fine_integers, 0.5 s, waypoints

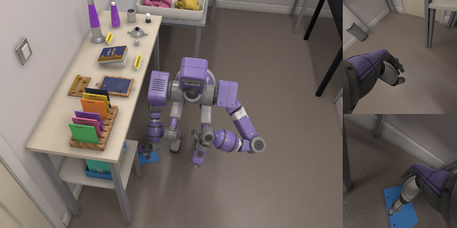R 190 -324 71, 0 0 -100, -35 -94 0, 72, tips 15 -12 123, 15 106 124, 6 44 74, -10 40 66. L 427 65 484, -22 -4 -97, -95 23 21, 13, tips 15 -33 125, 24 -61 126, 6 -60 125, -10 -40 66. Base. Camera 1356 41 2012, -64 -8 -77, -15 99 2
18994,-32407,7119,30926,-5517,-4,7151,1479,-1193,12309,1543,10552,12363,618,4365,7402,-1033,3981,6587,42672,6513,48388,18337,-22978,-1603,1257,1484,-3317,12476,2421,-6104,12553,598,-6044,12501,-1002,-4043,6611,0,0,0

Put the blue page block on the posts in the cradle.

18981,-32406,7132,30926,-5517,5,7129,1492,-1128,12344,1536,10545,12365,621,4364,7391,-1035,3981,6576,42646,6502,48428,18340,-22983,-1598,1309,1497,-3318,12480,2441,-6105,12600,600,-6048,12498,-1003,-4028,6652,-8100,0,18
